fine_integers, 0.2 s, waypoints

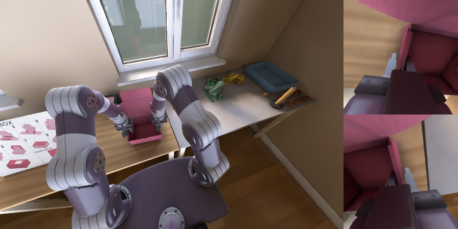R 419 -81 828, 6 1 -100, -12 -99 -2, 25. L 443 122 829, 4 -4 -100, -13 -99 3, 26. Base. Camera 13 -24 1514, 55 -20 -81, -33 -94 0
41879,-8060,82833,-31187,1816,-881,2503,44325,12167,82926,31008,-1966,586,2565,0,0,0

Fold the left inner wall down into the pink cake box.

41840,-8064,82187,-31978,1945,-4554,3588,44492,12378,82281,31644,-2180,4524,3560,49,-51,3
